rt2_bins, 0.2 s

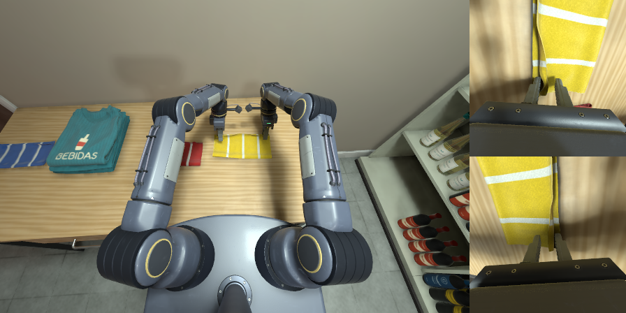R 594 -149 828, -29 0 -96, 96 0 -29, 26. L 587 67 828, -29 0 -96, -96 0 29, 27. Base. Head 0 60. Camera 42 -1 1592, 49 0 -87, 0 -100 0

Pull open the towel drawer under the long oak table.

0 131 128 129 128 127 128 194 132 129 128 129 127 128 194 128 128 128 128 128
